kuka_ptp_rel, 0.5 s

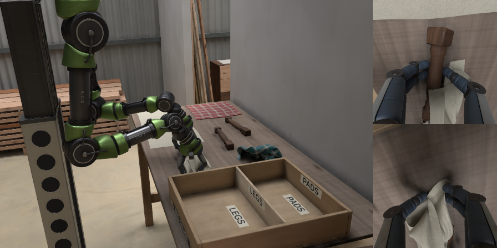R joints -16 -16 115 -19 -63 -151, 415 -160 17, 0 0 -100, -98 18 0, 30, tips 0 -24 145, 12 23 147, -12 23 147. L joints -24 -9 111 -10 -63 -164, 446 75 31, 0 0 -100, 98 -17 0, 27, tips 0 24 146, 12 -20 147, -12 -21 147. Torso joints 704. Base. Camera 100 -1339 685, 23 91 -35, 96 -26 -4

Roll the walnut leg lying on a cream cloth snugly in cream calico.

R: PTP_REL {A1 0.05, A2 0.13, A3 -0.43, A4 -0.01, A5 0.29, A6 0.05}
R: GRIP(33.9)
R: SET_middle({middle_x 0.0, middle_y -1.2, middle_z 0.0})
L: PTP_REL {A1 0.02, A2 0.04, A3 -0.05, A4 0.02, A5 0.00, A6 -0.02}
L: GRIP(8.4)
L: SET_thumb({thumb_x 0.0, thumb_y -20.8, thumb_z -8.2})
L: SET_index({index_x 0.0, index_y 14.3, index_z -6.2})
L: SET_middle({middle_x 0.0, middle_y 16.1, middle_z -5.7})
